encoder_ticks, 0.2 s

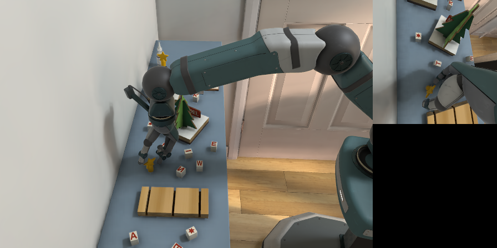R joints -16 37 70 72 141, 657 176 39, 35 49 -80, -46 -65 -60, 33, tips 15 13 125, 15 80 126, 6 44 75. Torso joints 490. Base. Camera 428 679 660, 19 -71 -67, -97 -25 -1
1871,2474,2846,2869,3654,33,15,13,125,15,80,126,6,44,75,490,0,0,2048

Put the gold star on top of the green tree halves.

1871,2474,2846,2869,3654,26,15,19,125,15,75,126,6,44,74,490,0,0,2048
